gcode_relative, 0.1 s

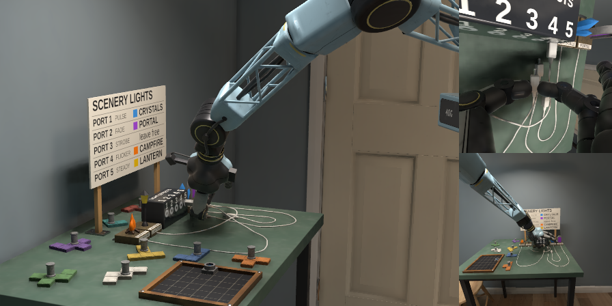R 730 -167 39, 2 -57 -82, -38 -76 52, 6, tips 0 -17 157, 30 98 175, 0 12 160, -30 96 176. Camera 852 1382 465, -11 -98 -18, -99 11 1

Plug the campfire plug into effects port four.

G91 G1 X0.0 Y0.0 Z0.0 A0.0 B0.0 C0.0 S0.0
M100 (thumb) 0.0 -0.9 1.0
M100 (middle) 0.0 2.1 1.1
